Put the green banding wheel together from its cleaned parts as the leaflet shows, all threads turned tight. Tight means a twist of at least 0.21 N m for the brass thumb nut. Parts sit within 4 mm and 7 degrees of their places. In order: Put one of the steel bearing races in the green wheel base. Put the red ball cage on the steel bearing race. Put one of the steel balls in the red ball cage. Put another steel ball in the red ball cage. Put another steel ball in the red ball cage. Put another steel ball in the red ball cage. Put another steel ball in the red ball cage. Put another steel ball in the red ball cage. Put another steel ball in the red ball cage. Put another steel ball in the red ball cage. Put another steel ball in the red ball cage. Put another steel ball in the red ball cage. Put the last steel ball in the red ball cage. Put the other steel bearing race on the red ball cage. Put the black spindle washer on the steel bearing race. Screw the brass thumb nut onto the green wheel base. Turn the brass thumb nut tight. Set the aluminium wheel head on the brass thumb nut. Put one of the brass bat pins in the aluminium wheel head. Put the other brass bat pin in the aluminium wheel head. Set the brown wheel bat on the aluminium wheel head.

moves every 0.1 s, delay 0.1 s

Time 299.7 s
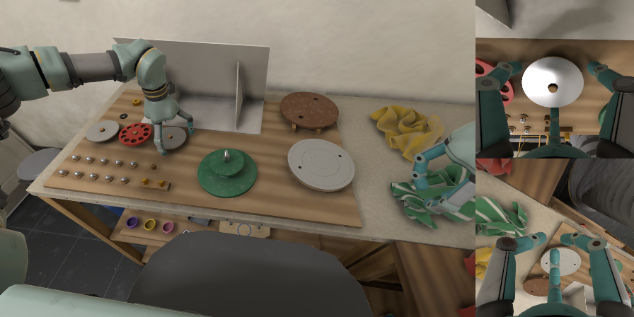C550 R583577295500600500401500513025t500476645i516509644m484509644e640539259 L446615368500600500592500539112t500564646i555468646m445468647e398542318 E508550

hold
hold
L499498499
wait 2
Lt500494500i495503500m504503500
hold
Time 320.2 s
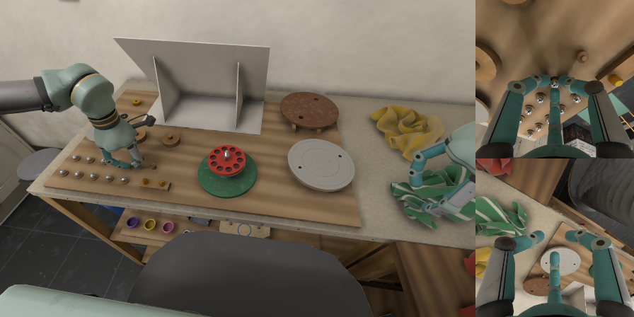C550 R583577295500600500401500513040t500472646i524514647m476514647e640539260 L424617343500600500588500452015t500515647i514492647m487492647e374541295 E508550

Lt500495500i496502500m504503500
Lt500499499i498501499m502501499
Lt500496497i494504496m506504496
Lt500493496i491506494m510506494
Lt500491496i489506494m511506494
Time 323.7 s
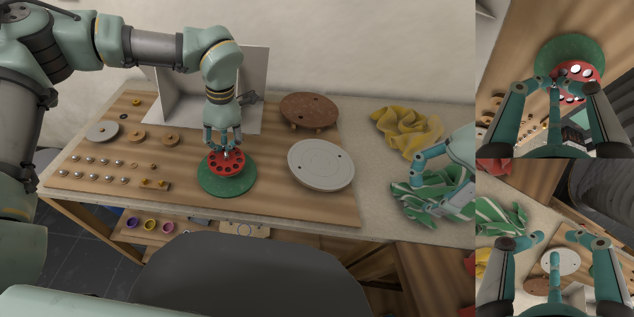C550 R583577295500600500401500513040t500472646i524514647m476514647e639539259 L490602346500600500588500452011t500512646i512493646m488493646e423531327 E508550

L499494499t500502500i501499500m499499500
L497491498t500503500i502499500m497499500
L487485496500499500500t500503500i503498500m497498500
L472483493500497500500t500504500i503498500m497498500
L451488488500495499500
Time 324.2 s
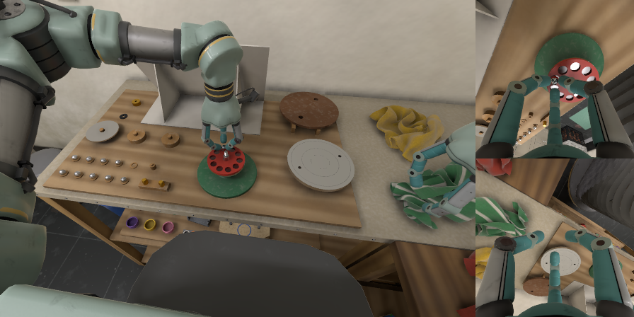C551 R583577295500600500401500513040t500472646i524514647m476514647e639539259 L489599346500600500588501452016t500516647i514492646m486492647e422529327 E508550

L433498484500493499500t500502500
L422505481500491500500i501500500m499500500
L419508480500491500500m499500500
L420509480500491500500
L421509480500492500500
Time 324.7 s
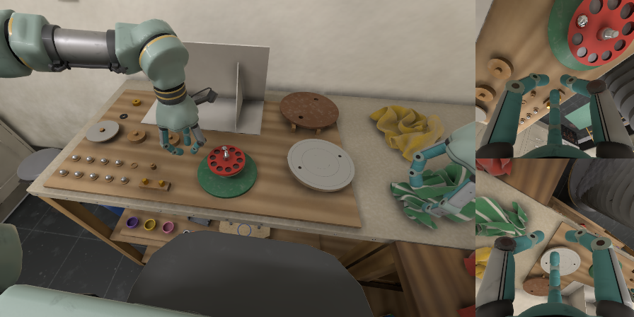C550 R583577295500600500401500513040t500472646i524514647m476514647e640539259 L460599339500600501593500462022t500519647i516491646m483490647e392530311 E508550

L421509480499491500500
L422510480499491500500
L430518482499492500500e456520448
L441528485500494501500e467521457
L463532491500496501500e482516475
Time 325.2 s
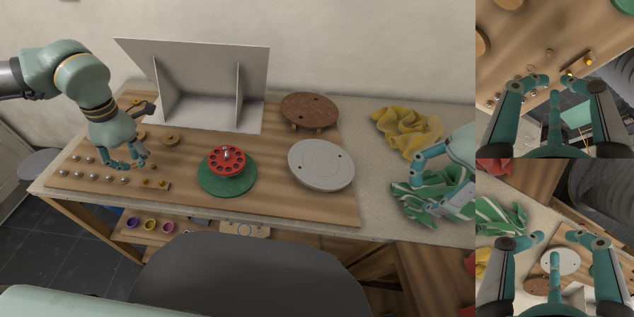C550 R583577295500600500401500513040t500472646i524514647m476514647e640539260 L430603332501600500596499473022t500519647i517491646m483490647e372537292 E508550

L482531495
L496524498
L500518499
L501510499
hold
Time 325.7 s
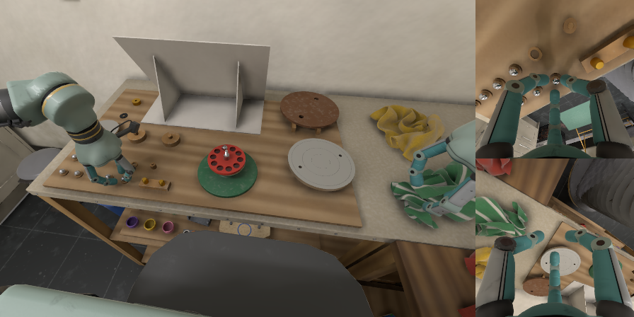C550 R583577296500600500401500513040t500472646i524514647m476514647e640539260 L421615329501600500597499477022t500519647i517491646m483490647e368542285 E508550

hold
L500499499
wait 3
L501499499
L502498499
hold
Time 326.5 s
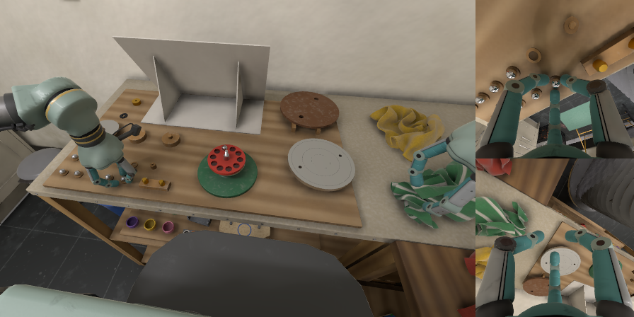C550 R583577295500600500401500513040t500472646i524514647m476514647e640539260 L421616329501600500597499476022t500519647i517491646m483490647e368542286 E508550

hold
hold
hold
Lt500495500i496502500m505503500
hold
Lt500495500i496502500m505503500
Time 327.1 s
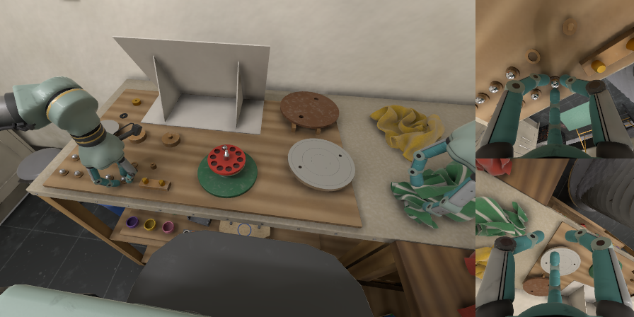C550 R583577295500600500401500513040t500472646i524514647m476514647e640539260 L421616330501600500597499476018t500517647i515491647m485491647e368542286 E508550

Lt500495500i496502500m505503500
Lt500499500i499500500m501501500
Lt500496498i495503497m505503497
Lt500493496i491505495m510505494
Lt500491495i489507493m512507492
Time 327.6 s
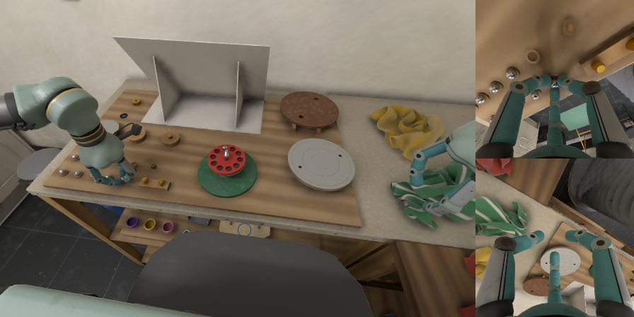C550 R583577296500600500401500513040t500472646i524514647m476514647e640539260 L421616330501600500597499476012t500514647i513493647m488493647e368542286 E508550

L500494499m511506493
L500485499i490506494
L507471501m510506494
L520457504
L540456508
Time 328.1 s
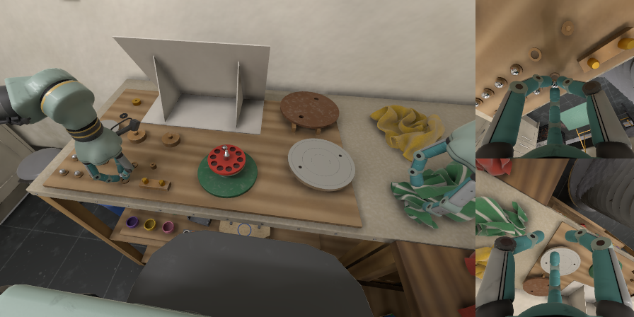C550 R583577295500600500401500513040t500472646i524514647m476514647e640539260 L424609330501600500597499476011t500513646i512493646m489494646e369540287 E508550

L559465512
L573478514
L579486516
L581489516
L580490516
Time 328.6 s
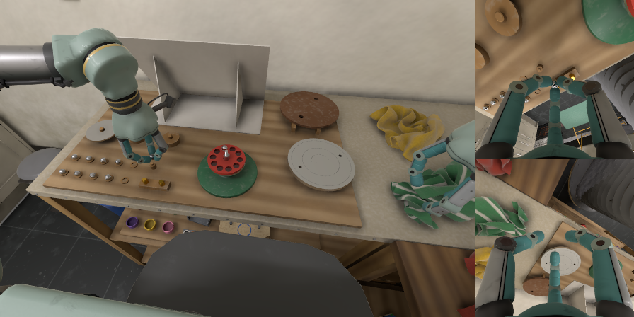C550 R583577296500600500401500513040t500472646i524514647m476514647e639539260 L448599336500600500597500476011t500513646i512493646m489494646e383532303 E508550

L579490515
L578489515e571489538
L567494513
L549503509
L527512504
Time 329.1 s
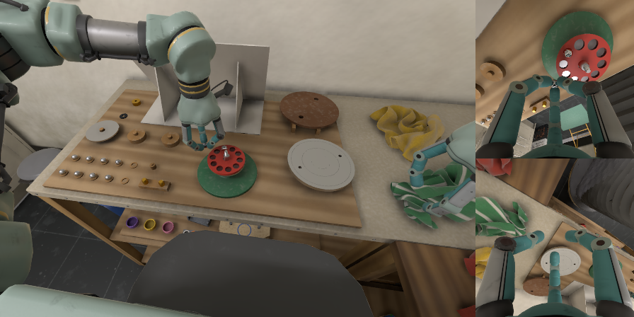C550 R583577295500600500401500513040t500472646i524514647m476514647e639539259 L480596343500600500597500476011t500513646i512493646m489494646e411527322 E508550

L510515501
L501512500
hold
hold
hold
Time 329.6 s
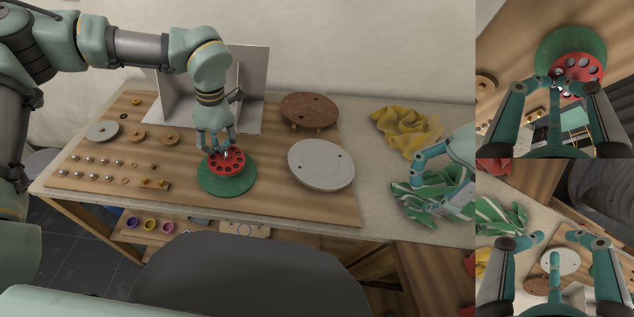C550 R583577295500600500401500513040t500472646i524514647m476514647e639539259 L485601344500600500597500476011t500513646i512493646m489494646e418530326 E508550

L499499499
L499499499
hold
hold
L498499499
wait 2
L498498499t500496498i495503497m505503497
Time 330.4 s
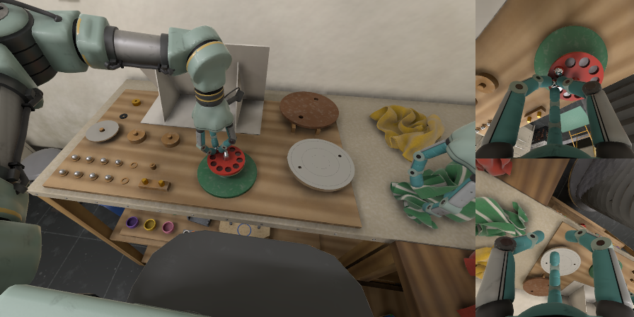C550 R583577295500600500401500513040t500472646i524514647m476514647e639539259 L485601344500600500597500476011t500513646i512493646m489494646e418530325 E508550

L499497499t500501500i499500500m501500500
L499494499t500501500i501499500m499499500
L497491499t500503500i502499500m498499500
L485486499500497500500t500503500i503498500m497498500
L469484499500493500500t500503500
L446490500500487500500t500503500m497498500
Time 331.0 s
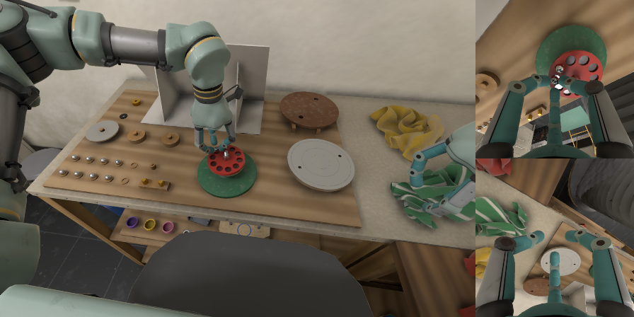C551 R583577295500600500401500513040t500472646i524514647m476514647e639539259 L484599344500600500597500477016t500516646i514492646m487492646e416529325 E508550

L429498500500483500500
L418506501500480500500
L416508500500480500500i501500500
R499499499 L416509500500480500500
L417508500500480501500
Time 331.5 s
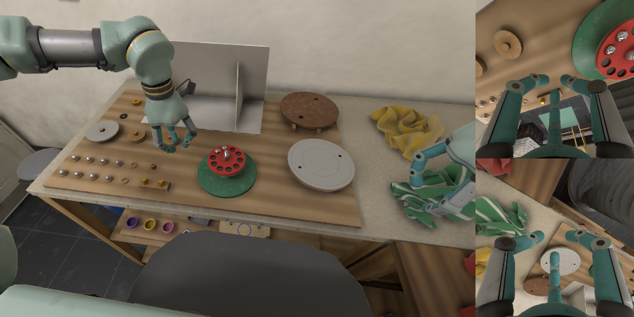C550 R583577295500600500401500513040t500472646i524514647m476514647e640539259 L453598344501600500600499503022t500519646i516491646m484490646e388531309 E508550

L417508501500479501500
L418510501500480501500
L426518501500482500500
L437527500500485501500
L459532499500490501500
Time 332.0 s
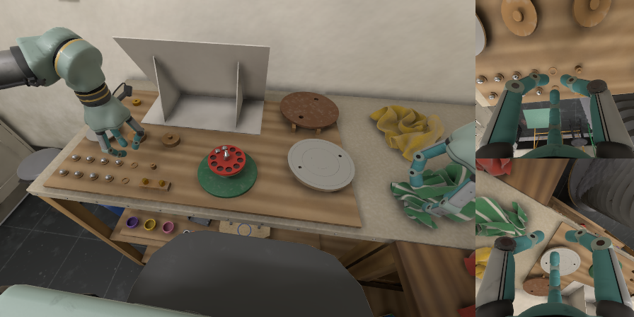C550 R583577295500600500401500513040t500472646i524514647m476514647e640539260 L419604345501600500595499532022t500519646i517491646m484490646e371539291 E508550

L480531499
L495525499
L501518499
L501510499
L501504499
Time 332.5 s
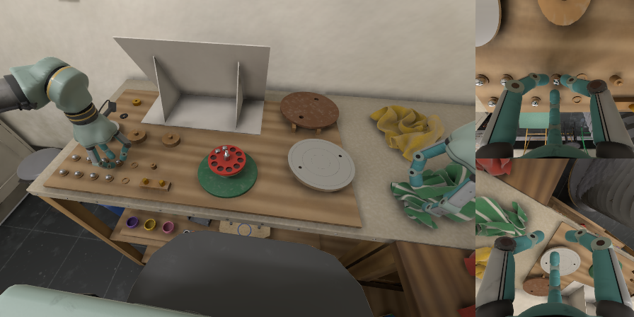C550 R583577295500600500401500513040t500472646i524514647m476514647e640539260 L411615345500600500593500538022t500519646i517491646m484490646e370543289 E508550

hold
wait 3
L501498499
L502498499
hold
hold
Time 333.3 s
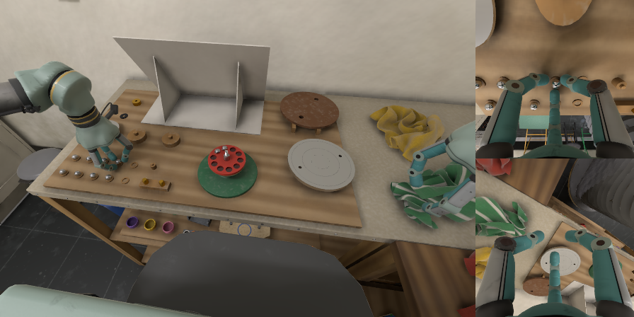C550 R583577295500600500401500513040t500472646i524514647m476514647e640539260 L412617345500600500593500538022t500519646i517491646m484490646e370544289 E508550

hold
Lt500496500i496502500m503502500
Lt500495500m504502500
Lt500495500i496502500m504502500
Lt500495500i495502500m504503500
Lt500495500i496502500m504503500
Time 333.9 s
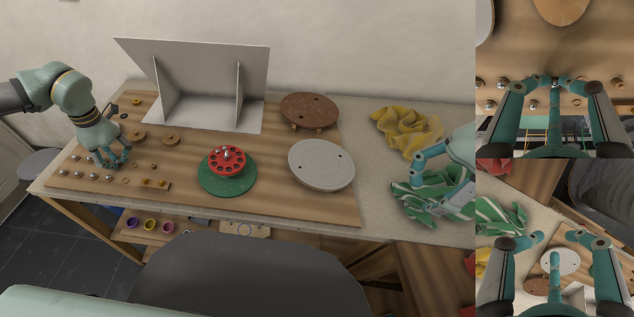C550 R583577295500600500401500513040t500472646i524514647m476514647e640539260 L412617345500600500593500538015t500515647i514492647m487492647e370544289 E508550

Lt500499499i499501499m502501499
Lt500496497i495503496m506503496
Lt500493496i491506494m510506494
L500497499t500491496i489506494m511507494
L500488499
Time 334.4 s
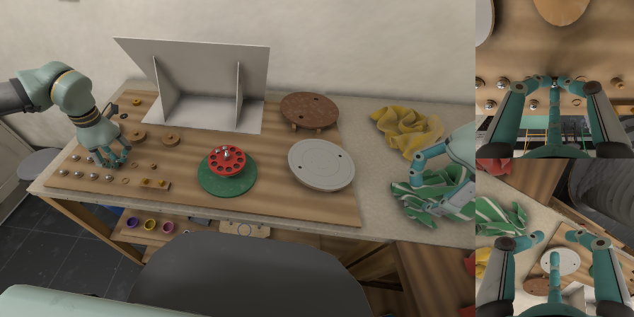C550 R583577295500600500401500513040t500472646i524514647m476514647e640539260 L412617345500600500593500538011t500513646i512493646m488493646e370544289 E508550

L503477499
L517462498m510506494e506482506
L535454495e513477515
L558460494e524474528
L574473492e534479539
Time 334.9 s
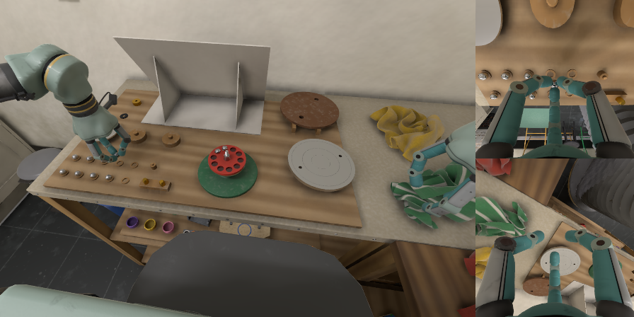C550 R583577295500600500401500513040t500472646i524514647m476514647e640539260 L416607345500600501593500538011t500513646i512493646m488493646e371539290 E508550

L583485491
L586489491
L586490491
L586490490
L585489490
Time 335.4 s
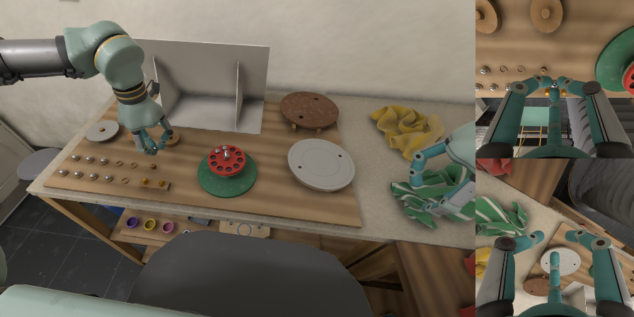C550 R583577295500600500401500513040t500472646i524514647m476514647e639539259 L453598341499600500593501538011t500513646i512493646m489493646e393531312 E508550

L581491491
L565498493
L545507495
L522513497
L508515498
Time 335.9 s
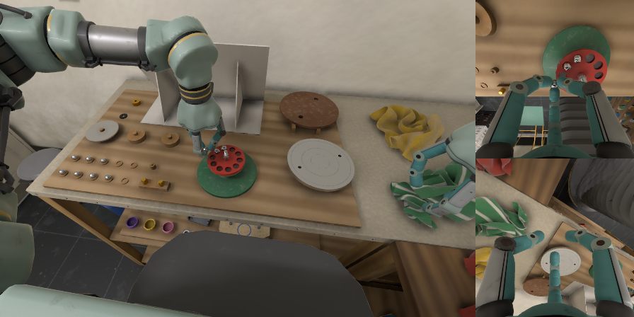C550 R583577295500600500401500513040t500472646i524514647m476514647e639539259 L480597339499600500593501538011t500513646i512493646m489493646e412530323 E508550

L500510499
hold
hold
L499499499
hold
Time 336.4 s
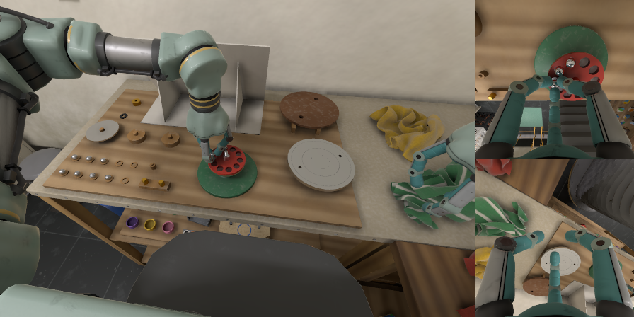C550 R583577295500600500401500513040t500472646i524514647m476514647e639539259 L483601339500600500593500538011t500513646i512493646m489493646e415533325 E508550

hold
hold
L498499499
L497499499
hold
hold
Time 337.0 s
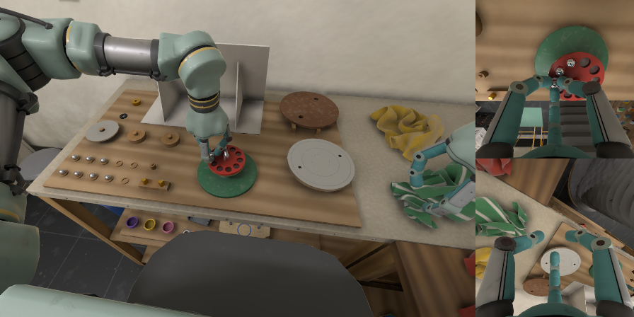C550 R583577295500600500401500513040t500472646i524514647m476514647e639539259 L483601339500600500593500538011t500513646i512493646m489493646e414533325 E508550

hold
L499498499t500494497i493504497m508505496
L499497499t500498499i498502499m503502499
L499494499t500501500i501500500m499500500
L497491499500499500500t500502500i502499500m498499500
L485486498500496500500t500503500i502498500m497498500
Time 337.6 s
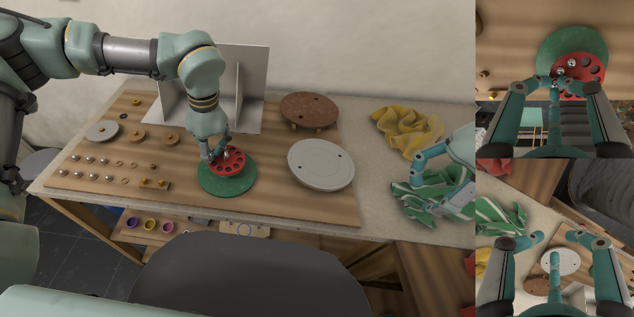C550 R583577295500600500401500513040t500472646i524514647m476514647e639539259 L482600339500600500593500538013t500514647i513493647m487492647e414532324 E508550

L470484496500492500500t500504500i503498500m497498500
L447489494500487499500
L430498492500483499500m498499500
L419506491500481500500t500501500i501499500
L416509491500480500500t500501500
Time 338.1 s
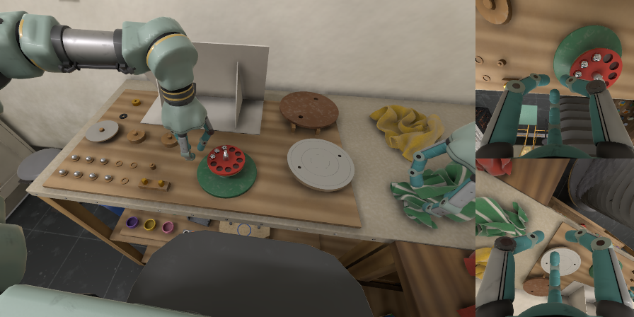C550 R583577295500600500401500513040t500472646i524514647m476514647e639539259 L468596337501600500587499549021t500518647i516491646m484491647e400531317 E508550

L417509491500480501500
L417509491500479500500
L418508491500479501500
L419510491500480500500
L426518492500482501500
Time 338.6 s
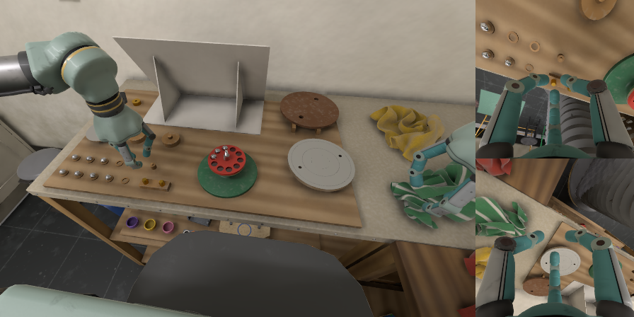C550 R583577295500600500401500513040t500472646i524514647m476514647e640539259 L433600334501600501568499573022t500519647i516490646m484490647e374538294 E508550

L437527493499485500500
L460532495499490501500
L480530497
L495525498e501504502
L500519499
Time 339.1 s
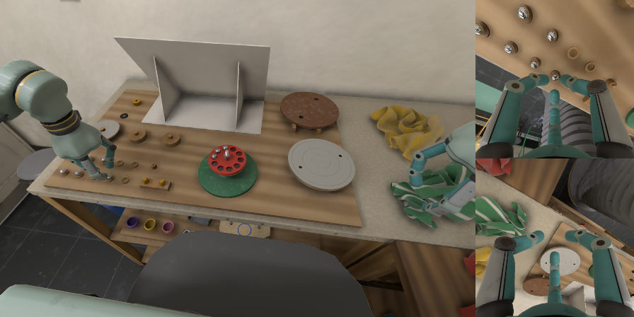C550 R583577296500600500401500513040t500472646i524514647m476514647e640539260 L410612331501600500553500585022t500519647i516490646m484490647e364546278 E508550

L501511499501500500500
hold
hold
hold
hold
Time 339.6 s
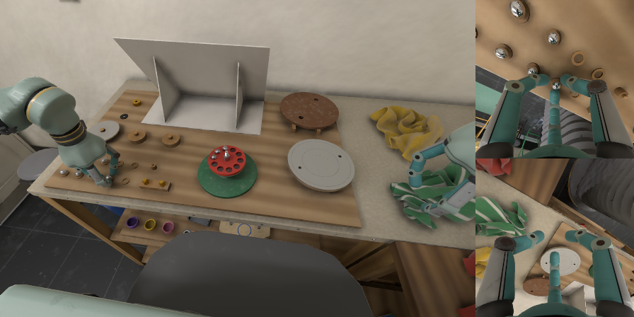C550 R583577295500600500401500513040t500472646i524514647m476514647e640539260 L409617331501600500552500585022t500519647i516490646m484490647e364547278 E508550

hold
hold
L502498499
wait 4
Lt500495500i496502500m504503500
hold
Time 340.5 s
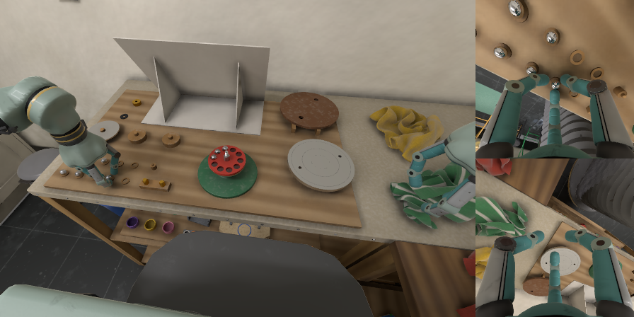C550 R583577295500600500401500513040t500472646i524514647m476514647e640539260 L410617331501600500552499585022t500519647i516490646m484490647e364547278 E508550

Lt500495500i496502500m505503500
Lt500495500i496503500m505503500
Lt500500499i496503500m500500499
Lt500501499i496503500m500500499
Lt500495498i496502498m506504497
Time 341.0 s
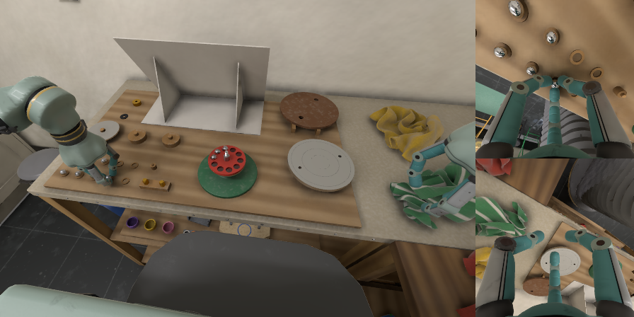C550 R583577295500600500401500513040t500472646i524514647m476514647e640539260 L410617331501600500552499585013t500515647i512493647m487492647e364547278 E508550

Lt500491497i493503495m511506495
L501493499i493503495
L501483499i493504496m509506496
L511469500
L527456500i493504496m509507495
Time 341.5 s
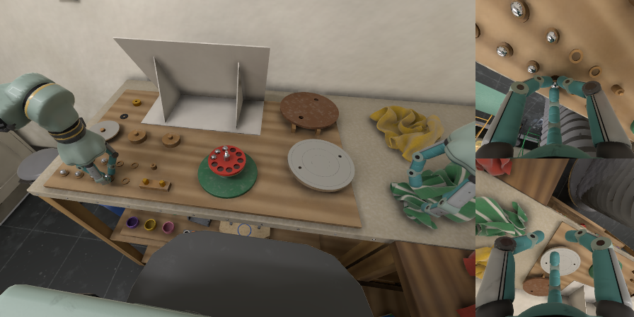C550 R583577295500600500401500513040t500472646i524514647m476514647e640539260 L410613331501600500552499585011t500513647i511493646m488492647e364546278 E508550

L550456500
L569466501e530475548
L582480501
L587487501
L589490500
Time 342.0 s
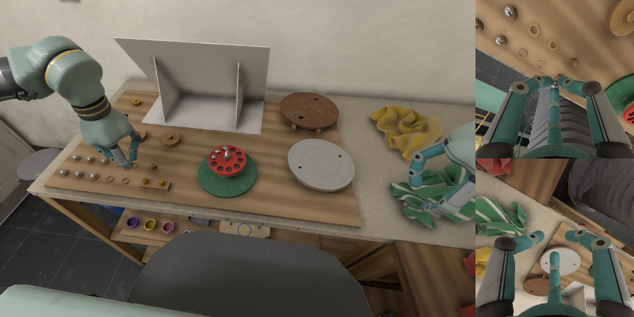C550 R583577296500600500401500513040t500472646i524514647m476514647e640539260 L438600332500600500553500585011t500513647i511494646m488492647e376537298 E508550

L588490500t500492496i491505495m510509494
L588490500t500491496i490505494m511509493
L588489500t500492496i491505495m510508494
L577494500t500493497i492504496m509508495
L559503500
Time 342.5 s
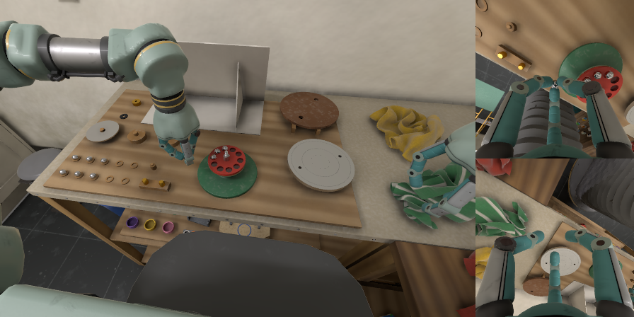C550 R583577295500600500401500513040t500472646i524514647m476514647e639539259 L475596333500600500553500585011t500513647i511494646m488493647e406533321 E508550

L535511500e534505516
L516515499i493503496m509507495
L503512499
L499507499
hold
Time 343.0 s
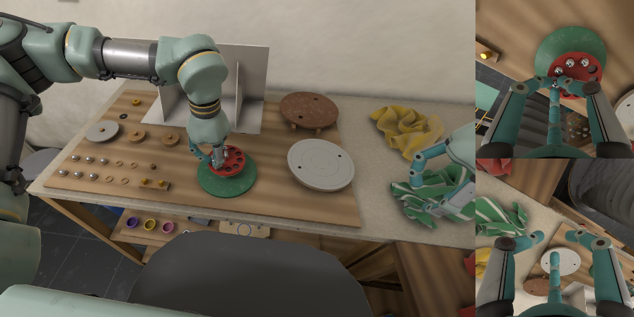C550 R583577295500600500401500513040t500472646i524514647m476514647e639539259 L484601333500600500552500585011t500514647i510494646m488493647e414534325 E508550

hold
hold
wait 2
L498499499
L497499499
hold
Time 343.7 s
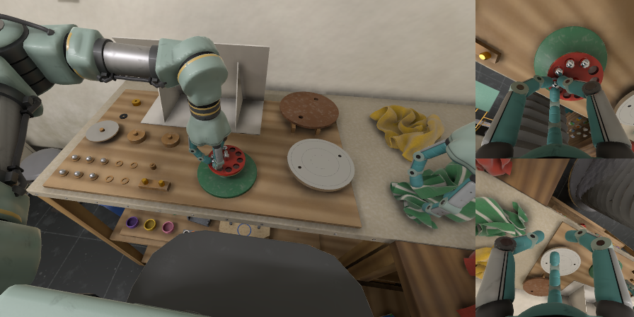C550 R583577295500600500401500513040t500472646i524514647m476514647e639539259 L484601333500600500552500585011t500514647i510494646m488493647e414535325 E508550

hold
Li494504497
hold
hold
Lt500496499i497502499m504504498
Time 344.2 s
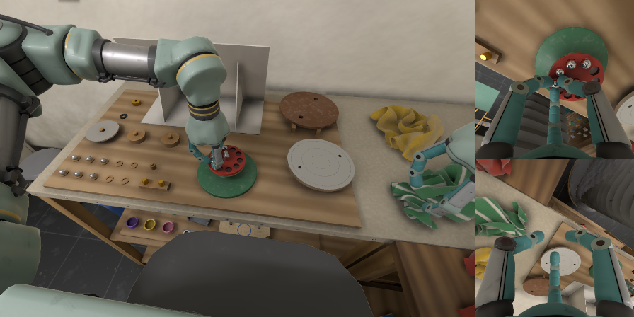C550 R583577295500600500401500513040t500472646i524514647m476514647e639539259 L483601333500600500552500585011t500514647i511494646m488493647e414535325 E508550

L499497499t500501500i499500500m500501500
L499495499t500501500i501499500m499499500
L497491499t500503499i502498499m498499499
L487486501500497500500t500503499i503498499m497498499
L473483503500494500500t500504500i504498500m496498500
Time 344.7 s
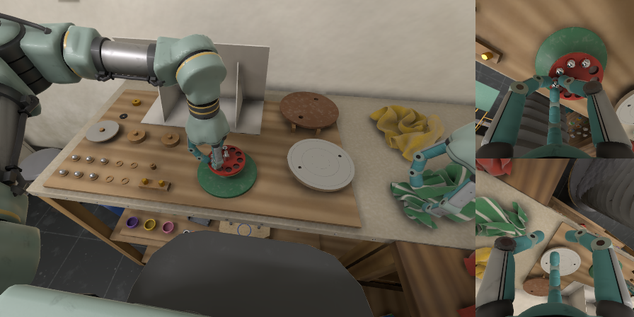C550 R583577295500600500401500513040t500472646i524514647m476514647e639539259 L483600333500600500552500585014t500516647i512493646m486492647e414534325 E508550

L451488507500490500500t500503500
L434496509500486500500i503499501
L422504511500484500500
L418507512500483500500m500500499
L419507512500483500500
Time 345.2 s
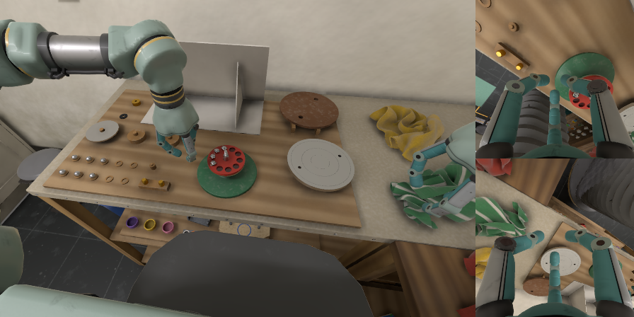C550 R583577295500600500401500513040t500472646i524514647m476514647e639539259 L464597336500600500539500592023t500520647i516491646m483490647e396533315 E508550

L419507512500482501500
L420507512500482501500
L420507512500482501500
L420507512500483501500
L421508512500483501500
